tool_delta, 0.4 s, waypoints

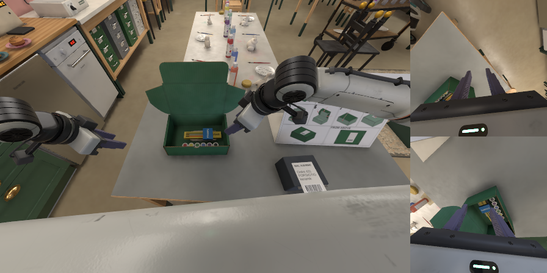R 104 386 305, -21 91 35, -60 16 -78, 68. L -317 418 251, 7 92 39, -83 -17 54, 44. Base. Head -5 57. Camera 548, 0 84 54, 100 0 0

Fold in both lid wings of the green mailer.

R500500500500500500500 L501500500500500500500 B509500432
